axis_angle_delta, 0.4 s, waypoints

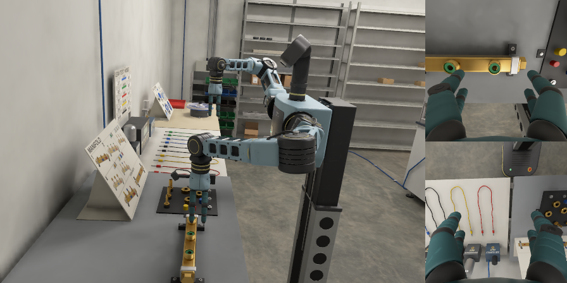R 363 -305 300, 0 0 -100, 0 100 0, 112, tips 19 -66 131, 19 66 131, -19 66 131, -19 -66 131. L 405 309 104, 0 0 -100, 2 -100 0, 104, tips 19 60 132, 19 -60 132, -19 -60 132, -19 60 132. Base. Camera 396 1271 639, -2 -95 -30, -100 0 7

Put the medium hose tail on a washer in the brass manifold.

right position: 0.0 0.0 0.0
left position: 1.4 -3.3 -0.1; gripper: 7.0; thumb: 0.0 -1.8 0.0; index: 0.0 1.8 0.0; middle: 0.0 1.7 0.0; ring: 0.0 -1.7 0.0
base: 0.0 0.0 0.0
